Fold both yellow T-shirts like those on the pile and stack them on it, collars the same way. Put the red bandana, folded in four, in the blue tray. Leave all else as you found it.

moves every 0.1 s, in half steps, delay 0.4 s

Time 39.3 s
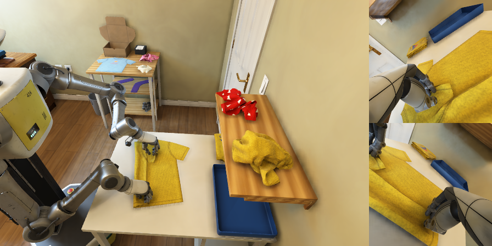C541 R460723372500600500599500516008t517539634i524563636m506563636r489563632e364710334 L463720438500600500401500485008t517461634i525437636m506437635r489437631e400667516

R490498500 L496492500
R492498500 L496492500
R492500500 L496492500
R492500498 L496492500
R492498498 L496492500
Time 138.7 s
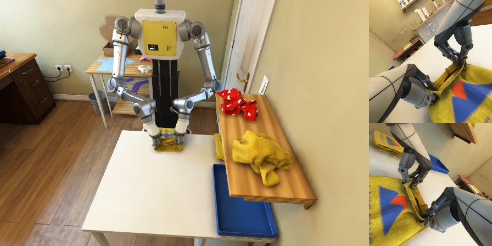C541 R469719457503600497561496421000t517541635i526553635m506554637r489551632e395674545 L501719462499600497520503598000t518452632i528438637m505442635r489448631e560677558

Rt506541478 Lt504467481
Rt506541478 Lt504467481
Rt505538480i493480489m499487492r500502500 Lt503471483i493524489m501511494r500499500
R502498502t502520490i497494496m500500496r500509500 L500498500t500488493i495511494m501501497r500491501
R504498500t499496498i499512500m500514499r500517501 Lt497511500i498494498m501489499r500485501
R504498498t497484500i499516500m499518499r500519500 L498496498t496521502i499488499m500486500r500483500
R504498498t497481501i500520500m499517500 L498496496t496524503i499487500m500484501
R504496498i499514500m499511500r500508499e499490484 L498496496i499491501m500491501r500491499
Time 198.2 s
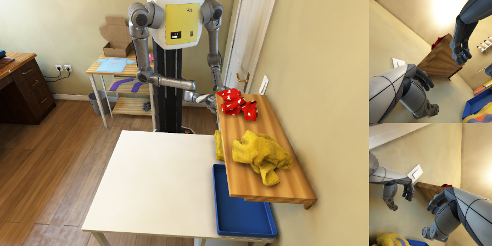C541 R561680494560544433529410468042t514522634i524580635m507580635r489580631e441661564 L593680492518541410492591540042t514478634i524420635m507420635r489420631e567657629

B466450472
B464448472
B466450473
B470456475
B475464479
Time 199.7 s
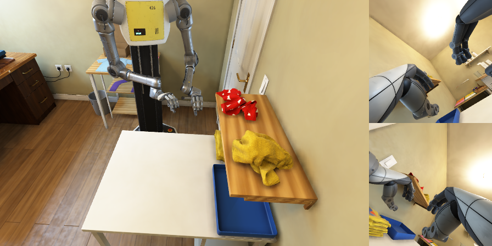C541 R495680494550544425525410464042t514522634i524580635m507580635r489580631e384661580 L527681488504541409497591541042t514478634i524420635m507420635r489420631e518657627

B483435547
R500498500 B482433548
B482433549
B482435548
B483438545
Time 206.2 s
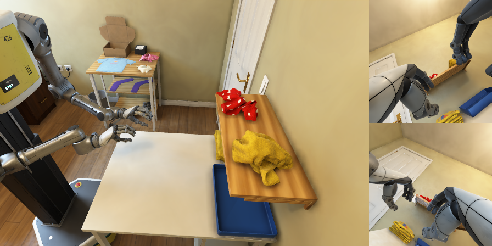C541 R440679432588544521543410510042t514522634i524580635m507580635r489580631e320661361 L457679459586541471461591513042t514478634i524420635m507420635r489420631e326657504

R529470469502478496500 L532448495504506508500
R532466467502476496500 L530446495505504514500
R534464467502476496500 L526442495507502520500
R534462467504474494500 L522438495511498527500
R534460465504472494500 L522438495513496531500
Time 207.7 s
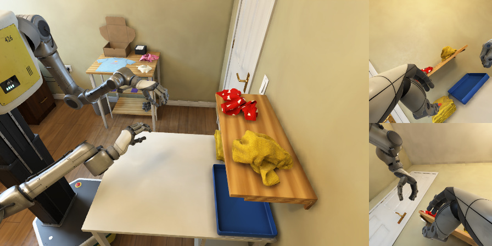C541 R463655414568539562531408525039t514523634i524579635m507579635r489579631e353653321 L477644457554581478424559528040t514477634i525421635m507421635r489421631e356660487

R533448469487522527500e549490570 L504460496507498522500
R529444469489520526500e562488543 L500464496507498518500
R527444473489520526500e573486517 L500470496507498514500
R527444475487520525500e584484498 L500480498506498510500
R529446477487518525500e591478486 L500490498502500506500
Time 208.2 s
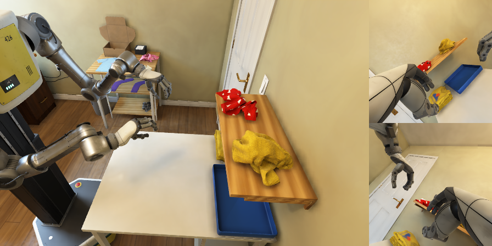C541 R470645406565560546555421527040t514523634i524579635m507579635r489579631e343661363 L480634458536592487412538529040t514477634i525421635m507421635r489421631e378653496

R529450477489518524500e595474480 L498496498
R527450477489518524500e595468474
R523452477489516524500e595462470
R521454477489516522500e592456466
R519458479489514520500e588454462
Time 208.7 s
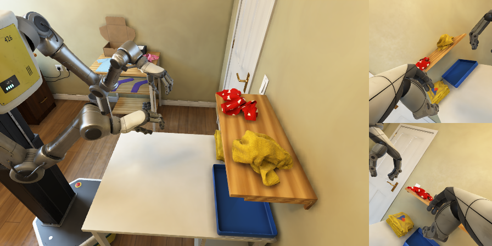C541 R478632398554579529576439522040t514523634i524579635m507579635r489579631e362658366 L480628457525597492408526529040t514477634i525421635m507421635r489421631e389647496

R519460481491514520500e584450462
R517462483491512520500e578448463
R515464483491512518500e570446463
R513468485493510516500e560450467
R511470486493510514500e551454476
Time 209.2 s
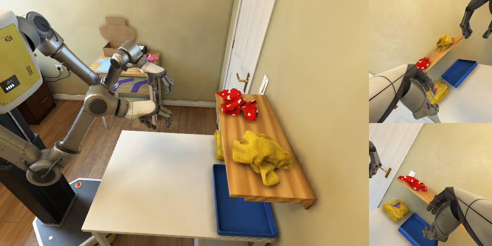C541 R484622391540591514590458515040t514523634i525579635m507579635r489579631e385648358 L480628457525597492408526530040t514477634i525421635m507421635r489421631e389647496

R507476488495508512500e543460484
R506478490496506510500e535466486
R504484492496504508500e527472487
R500490494498504504500e514484493
hold
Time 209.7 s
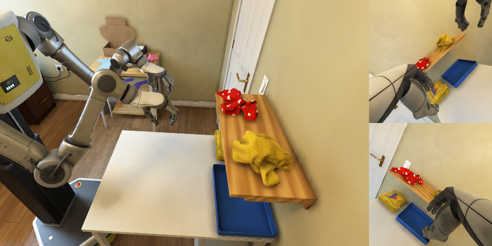C541 R488613387526596504596474507040t514523634i525579635m507579635r489579631e401635350 L480628457525597492408526530040t514477634i525421635m507421635r489421631e389647496

hold
hold
R498498500 B505500500
B515499501
B526499502
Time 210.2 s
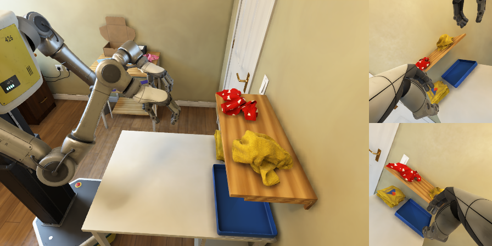C541 R489610385520598501598480503040t514523634i525579635m507579635r489579631e407630347 L480628457525597492408526530040t514477634i525421635m507421635r489421631e389647496

B536499502
B542499502
B544498503
B541498503
B534499503
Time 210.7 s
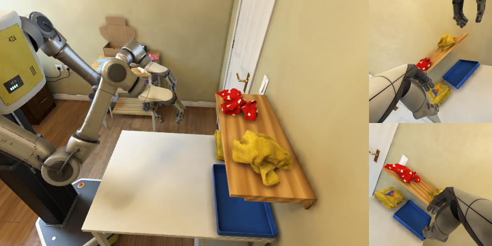C541 R495610385521598501598479504040t514523634i525579635m507579635r489579631e413630347 L486628457525596492408526529040t514477634i525421635m507421635r489421631e395647495

B523499502
B511499501
hold
hold
hold
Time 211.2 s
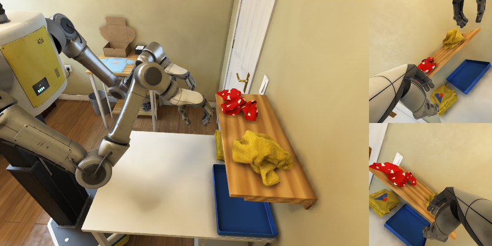C541 R518611385520598501598480505040t514523634i525579635m507579635r489579631e434630346 L508628457525597492408526528040t514477634i525421635m507421635r489421631e415647494

hold
hold
hold
hold
hold
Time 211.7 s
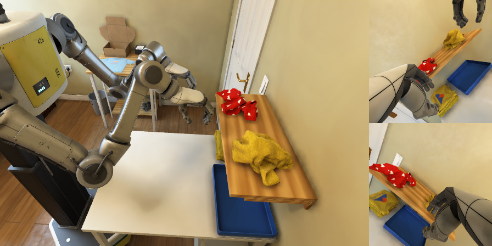C541 R518610385521598501598479505040t514523634i525579635m507579635r489579631e437630346 L507628457525597492408526528040t514477634i525421635m507421635r489421631e417647494

hold
hold
R514500503e513484487
R530500507500500502500e523470479
R542498508500502504500e529464489
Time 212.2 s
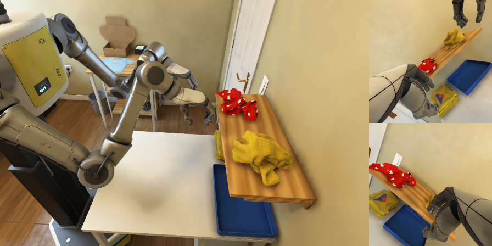C541 R518610385521598501598479505040t514523634i525579635m507579635r489579631e437630346 L508628457525597492408526528040t514477634i525421635m507421635r489421631e417647494

R550498510500502504500
R555500513500500504500
R561500515500500506500
R565500513502502506500
R568504511502502506500
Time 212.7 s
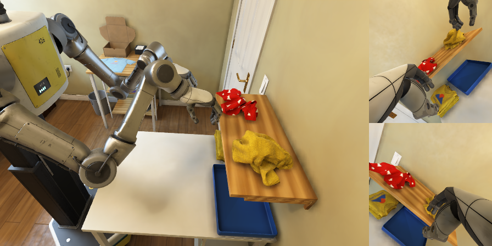C541 R524611386519598501598481505040t514523634i525579635m507579635r489579631e440625343 L509628457525597492408526528040t514477634i525421635m507421635r489421631e417647494

R566506507500502506500
R562506503500502506500e532446509
R558508499500502504500e532442497
R554512492500502504500e528448503
R550526490502500504500e519462515
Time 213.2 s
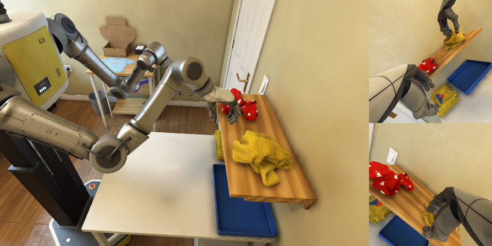C541 R543612390511599500599489503040t514523634i525579635m507579635r489579631e449615349 L508628457525597492408526528040t514477634i525421635m507421635r489421631e417647494

R547540488502500504500e513472521
R537550490500500502500e507484518
R523554489500500502500
R508552490
R501544488
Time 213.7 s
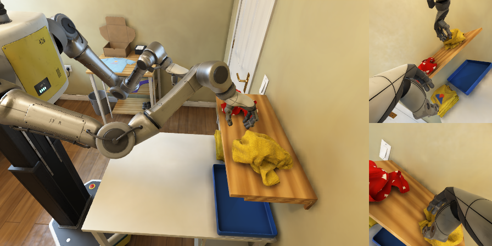C541 R558617389505600500600495503040t514523634i525579635m507579635r489579631e456602351 L508628457525597492408526528040t514477634i525421635m507421635r489421631e417647494

R495536488
R495528488
R496516494
hold
R496500500
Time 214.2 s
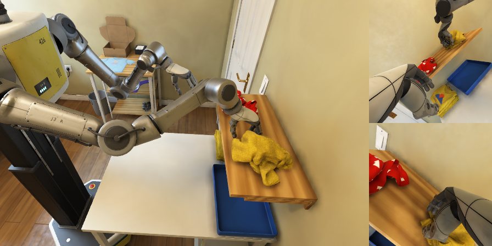C541 R562630386503600500600497502040t514523634i524579635m507579635r489579631e456602353 L508628457525597492408526528040t514477634i525421635m507421635r489421631e417647494

hold
hold
hold
hold
hold
hold
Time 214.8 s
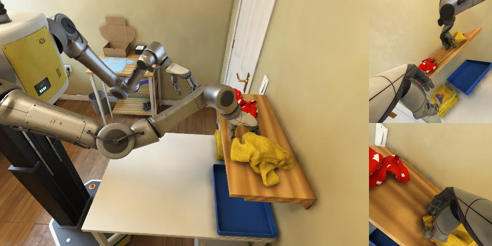C541 R562633385504600500600496502040t514523634i525579635m507579635r489579631e455605352 L508628457525597492408526528040t514477634i525421635m507421635r489421631e417647494

R496500498r500501501
R496502498
R496504498
R496506498
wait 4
Rr499500500
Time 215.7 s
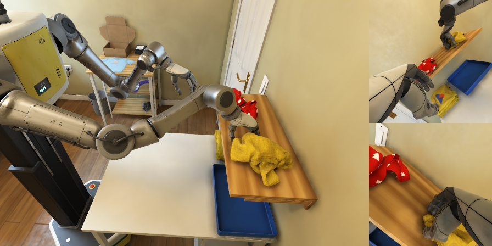C541 R562634385504600500600496502040t514523634i525579635m507579635r489579632e454605352 L508628457525597492408526528040t514477634i525421635m507421635r489421631e417647494

hold
hold
R496502500
Rr500501500
R496502498
Rr501501500
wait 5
Rt500503500i500496500m500497500r500497500
Rt501504500i500495500m500496500r500496500
Ri500495500m500496500r500496500
Rt501504500i500495500m500496500r500496500
R496502498i500495500m500496500r500496500
Rt500503500i500495500m500496500r500496500
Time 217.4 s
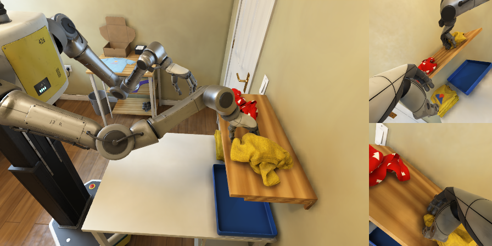C541 R562634385504600500600496502038t514524634i524578635m507578635r489579631e454605352 L508628457525597492408526528040t514477634i525421635m507421635r489421631e417647494

Rt501503500i500495500m500496500r500496500
Rt501504500i500495500m500496500r500496500
Ri500495500m500496500r500496500
R498502500t501504500i500495500m500496500r500496500
Rt501504500i500494500m500496500r500496500
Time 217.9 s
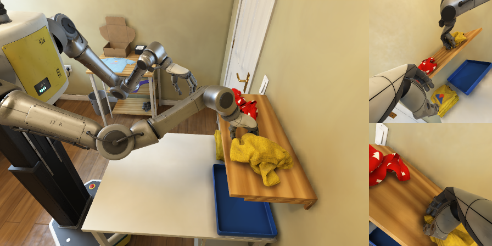C541 R562635385504600500600496502027t515529634i524571635m507572635r489574631e454606352 L508628457525597492408526528040t514477634i525421635m507421635r489421631e417647494

Ri500494500m500495500r500496500
R496504498t501504500i500494500m500495500r500496501
Rt501504500i500494500m500495500r500496501
Rt501504500i500494499m500495500r500496500
R496502498t501504500i500494498m500495500r500495500
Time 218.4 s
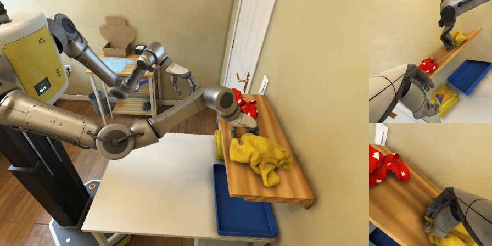C541 R562635385504600500600496503014t516534634i525562636m507565635r489568631e454605352 L508628457525597492408526528040t514477634i525421635m507421635r489421631e417647494

Rt501504500i500496499m500495500r500495500
R494504498t501505500m500494500r500495500
R494504498t501506500m500494500r500495500
Rt501503499i499499499m500498499r500494500
R496504498t502519494i497490496m499494497r500492500
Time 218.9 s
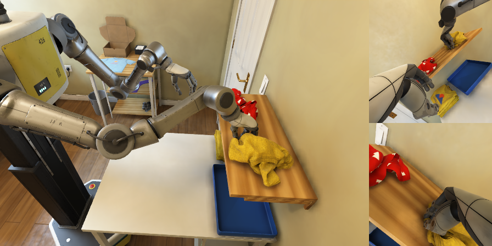C541 R562635385504600500600496503003t516538634i525554636m507559635r489564631e454605352 L508628457525597492408526528040t514477634i525421635m507421635r489421631e417647494

Rt504534485i495482492m499489494
Rt506544477i493476487m499486492
Rt506543477
Rt506543477
Rt505540478m502489494
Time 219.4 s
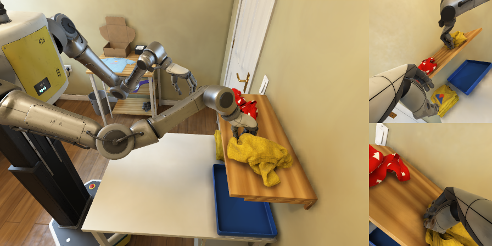C541 R562634385504600500600496503000t516538635i525554635m507555636r489556632e454605352 L508628457525597492408526528040t514477634i525421635m507421635r489421631e417647494

Rt505540478i492475487
Rt505540479
Rt505540478
Rt505540478
Rt505540478
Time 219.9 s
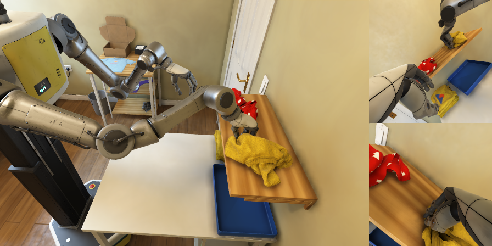C541 R562635385504600500600496503000t517542634i526554636m504552635r489550631e454605352 L508628457525597492408526528040t514477634i525421635m507421635r489421631e417647494

Rt505541478m497487493
Rt506541478
Rt506541478
Rt505540478
Rt505540478
Rt505540478
Rt505540478
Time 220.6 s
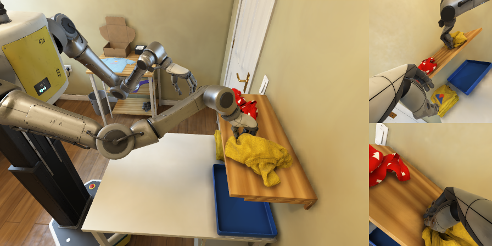C541 R562635385504600500600496503000t517542634i526554636m507554636r489550631e454605352 L508628457525597492408526528040t514477634i525421635m507421635r489421631e417647494

Rt505540478
Rt505540478
Rt505540478
Rt505540478
Rt505540478
Rt505540478
R494500500t505540478
R494492504500500498500t505540478
R492480508500502496500t505540478
R489470512500502494500t505540478
R487462513500500494500t505540478
R487458515502500492500t505540478
R487454515502500492500t505540478
R487454515500500492500t505540478
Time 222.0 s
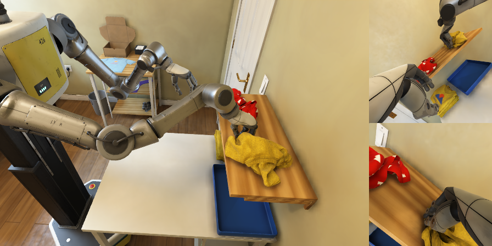C541 R562633386505600500600495502000t517542634i526554636m505553636r489551631e454606352 L509628457525597492408526528040t514477634i525421635m507421635r489421631e417647494

R489456516500500492500t505540478
R489460516500500492500t505540478
R489466514500500494500t505540478
R492474510500500496500t505540478
R494482506t505540478
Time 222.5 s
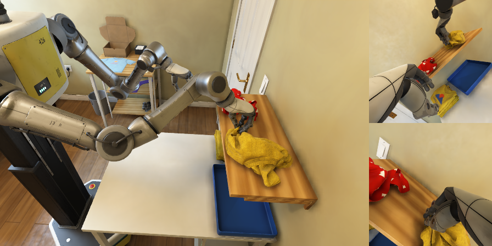C541 R559622391513599500599487502000t517542634i526554636m505553636r489551631e454606352 L508628457525597492408526528040t514477634i525421635m507421635r489421631e417647494

Rt505540478
R496496498t505540478
Rt505540478
Rt505540478
Rt505540478
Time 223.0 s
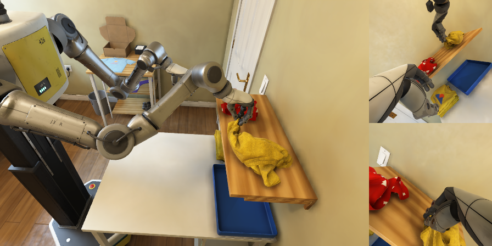C541 R558615394517599501599483502000t517542634i526554636m505553636r489551631e454606353 L508628457525597492408526528040t514477634i525421635m507421635r489421631e417647494

Rt505540478
Rt505540478
Rt505540478
Rt505540478
Rt505540478
Rt505540478
Rt505540478
Rt505540478
Rt505540478
Rt505540478
R496492498500500498500t505540478
R494484498500500494500t505540478
R492476496500500490500t505540478
R490470494501500488500t505540478
R488462493501500488500t505540478
R488458493501500486500t505540478
R486456493501500484500t505540478
